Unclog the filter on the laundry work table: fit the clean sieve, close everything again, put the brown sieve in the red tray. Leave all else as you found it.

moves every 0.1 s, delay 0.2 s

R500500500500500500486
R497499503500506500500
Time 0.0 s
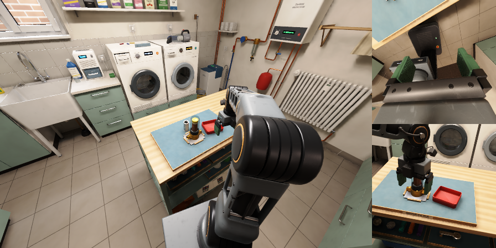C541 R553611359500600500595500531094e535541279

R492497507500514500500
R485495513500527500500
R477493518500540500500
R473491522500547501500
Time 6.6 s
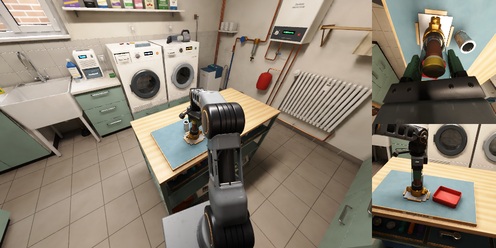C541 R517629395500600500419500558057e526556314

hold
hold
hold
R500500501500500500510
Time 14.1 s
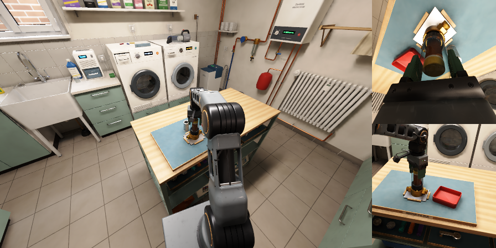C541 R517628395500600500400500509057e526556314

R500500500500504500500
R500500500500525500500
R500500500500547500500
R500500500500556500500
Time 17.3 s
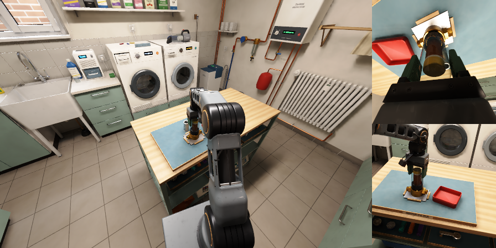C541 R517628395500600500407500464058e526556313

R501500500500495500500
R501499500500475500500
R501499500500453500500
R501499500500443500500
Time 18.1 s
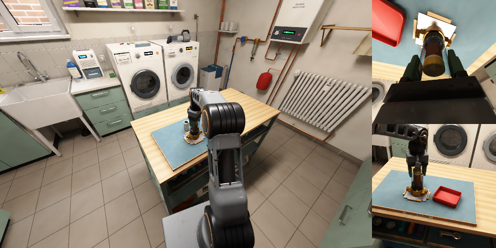C541 R517628395500600500461500408057e526556314

R501499501500440500500
R501499501501440500500
R501499501501440500500
R501499502501441500500
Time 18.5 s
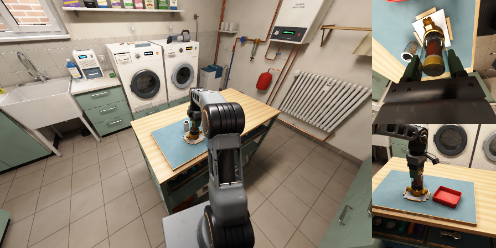C541 R517628395500600500548500412057e526556314

R501499502501440500500
R501499502501440500500
R500499502501439500500
R500499502501440501500
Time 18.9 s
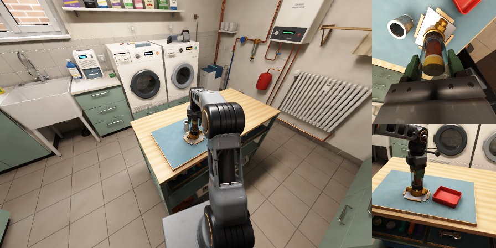C541 R517628395500600499598500482057e526556314

R500499502500441501500
R500499502500440501500
R500499502500440501500
R500499501500440501500
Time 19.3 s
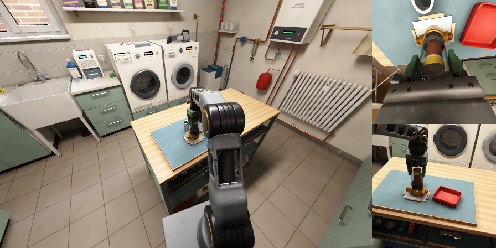C541 R517628395501600500575500566057e526556314

R500499501500440501500
R500499501500440501500
R500499501500441501500
R500499501500441501500
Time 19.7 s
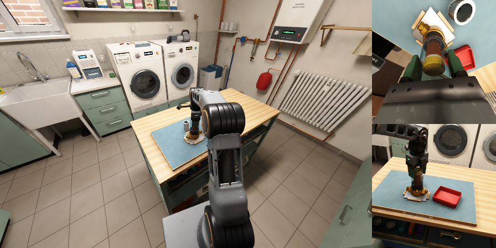C541 R517628395501600500494500600057e526556313

R500499500500441500500
R500499500500441500500
R500499500500445500500
R500499500500466500500
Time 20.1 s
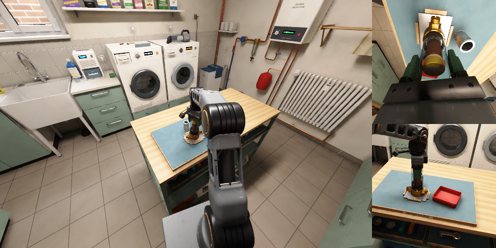C541 R517628395500600500418500558057e526556313

R500499500500489500500
R500499500500498500500
hold
R500499500500500500510
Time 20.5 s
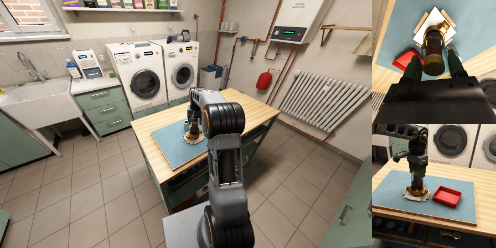C541 R517628395500600500400500509057e526556313

R500499500500500500508
hold
hold
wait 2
R500501500500504500500
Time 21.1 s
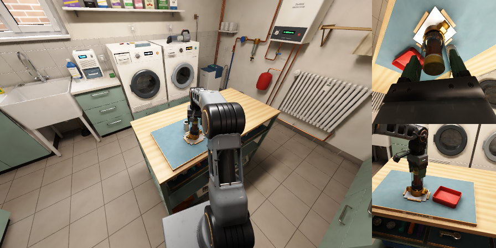C541 R517628395500600500400500508065e526556313

R500501500500525500500
R500500500499547500500
R500500500499557500500
R500500500500558500500
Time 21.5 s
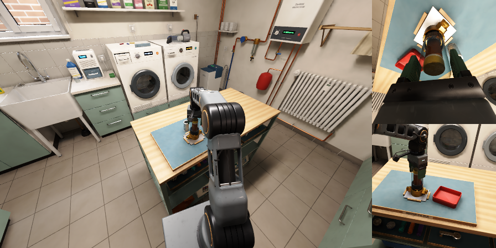C541 R517628395500600500403500524065e526556313

R500500499500559500500
R500500500500560500500
R500500500500560500500
R500500500500559500500
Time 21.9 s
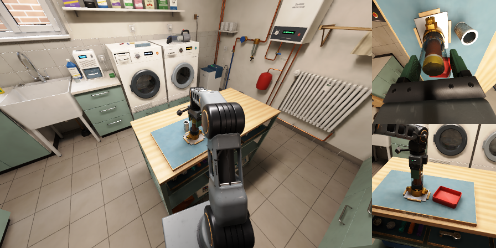C541 R517628395500600500456500590065e526556314

R500500500500559500500
R500500500500558500500
R500500500500558500500
R500500500500559500500
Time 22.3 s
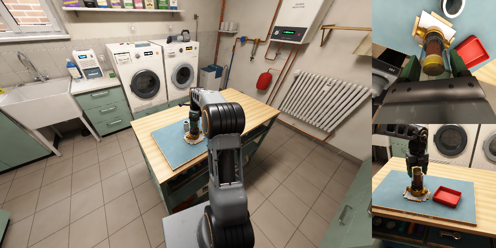C541 R517628395500600500544500590065e526556313

R500500500500559500500
R500500500500559501500
R500500500500560501500
R501500500499559500500
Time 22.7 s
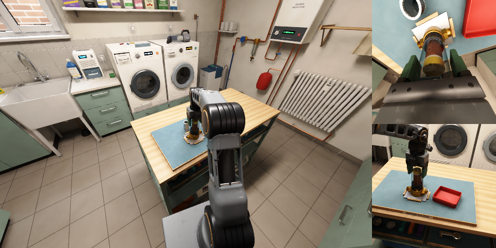C541 R517628395500600500597499523065e526556313

R500500500499559500500
R500500500500560500500
R500499500500558500500
R500499500500558500500
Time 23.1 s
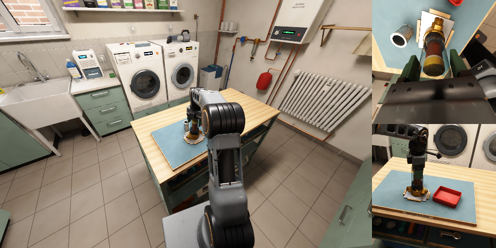C541 R517628395500600500578500437065e526556314

R500500500500560500500
R500500500500559500500
R500500500500558500500
R500500500500555500483
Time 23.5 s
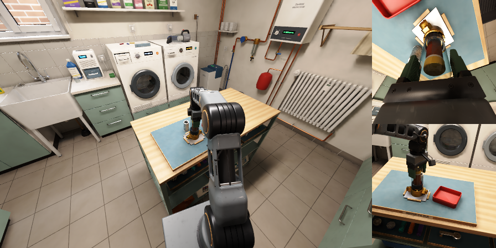C541 R517628395500600500500500400065e526556313

R500500500500534500500
R500500500500512500500
hold
hold
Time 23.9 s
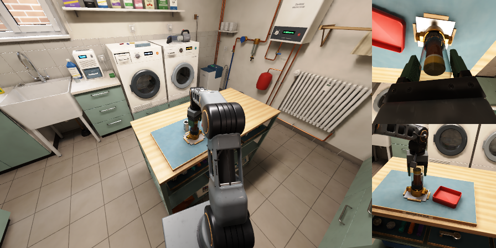C541 R517628395500600500433500426064e526556313

hold
R501500501500495500500
R500500500500475500500
R500500500500453500500
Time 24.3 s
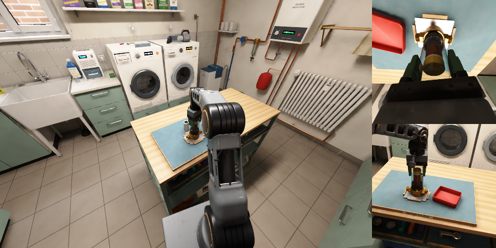C541 R517628395500600500432500427057e526556314

R501500501500443500500
R501500501500440500500
R501500501500441500500
R501500501500441500500
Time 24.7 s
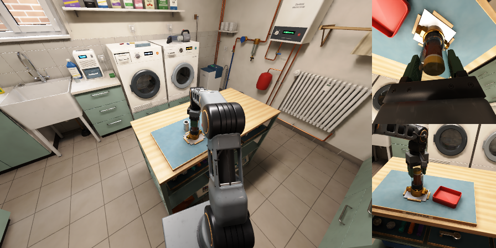C541 R517628395500600500484500401057e526556314

R500500501500442500500
R500500501500441500500
R500500501500441500500
R501500501500441500500
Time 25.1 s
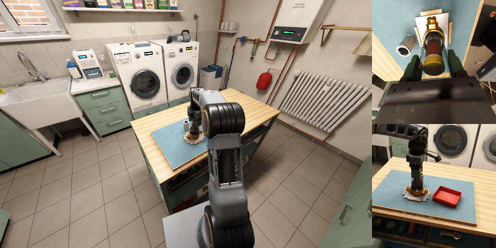C541 R517628395500600500567500426057e526556314

R501500501500441501500
R500500501500442501500
R500500501500442501500
R500500501500440501500
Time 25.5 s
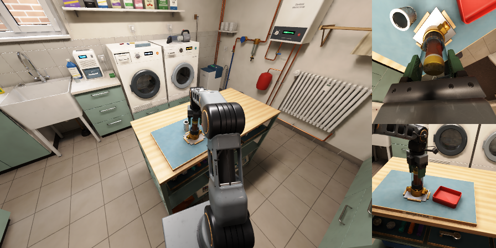C541 R517628395500600500600500507057e526556314

R500500501500440501500
R500500501500441501500
R500500501500441501500
R500500501500440501500
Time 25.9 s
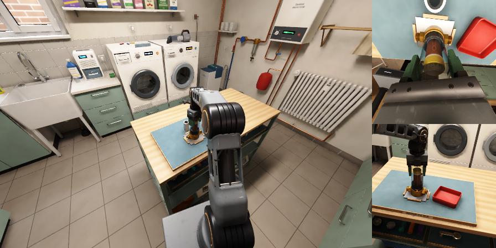C541 R517628395501600500557500582057e526556314

R500499501500441500500
R500499501500442500500
R500498500500441500500
R500498500500441500500
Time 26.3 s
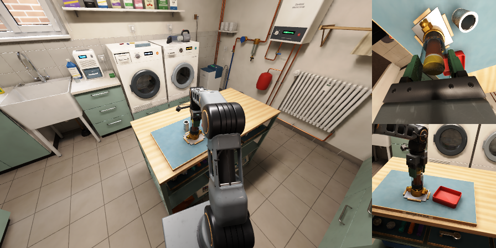C541 R517627395500600500472500596057e526556313

R500497500500441500500
R500497500500445500500
R500498500500466500500
hold
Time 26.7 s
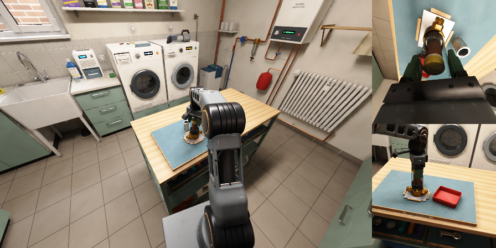C541 R517627395500600500407500538057e526555313

hold
R500499500500500500500
hold
R500498500
R500491500500502500500
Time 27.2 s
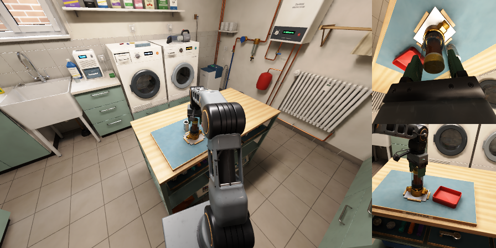C541 R517627395500600500400500508057e526555313

R500480500500506500500
R501466500500513500500
R501455499500520500500
R500450499500524500500
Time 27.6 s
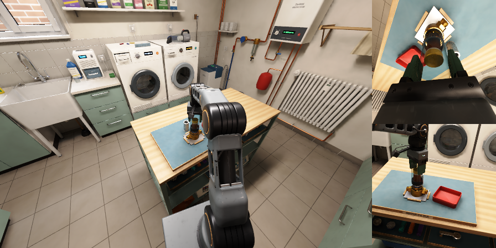C541 R517621395500600500401500515057e526555312

R499449499499525500500
R497454494499528500500
R494466487500530500500
R489492475500529500500
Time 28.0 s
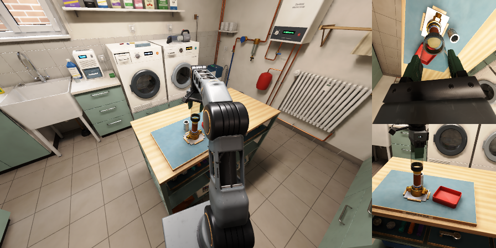C541 R517599394500600500413500550057e527554310

R486518466500526500500
R484530462500525500500
R483530462500525500500
R483529463499525500500
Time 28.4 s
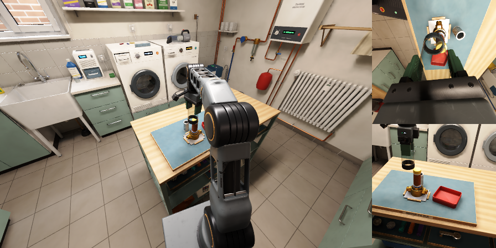C541 R512599383500600500442500581057e526548301

R484532464499525501500
R489538474500526501500
R494544485500526500500
R497547494499525500500
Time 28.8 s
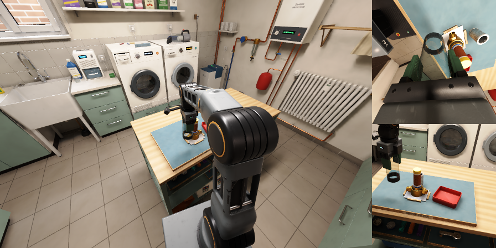C541 R505613367500600500476500597057e526543288

R499546498499523500500
R500537500500518500500
R500525500501512500500
R500511500501506500500
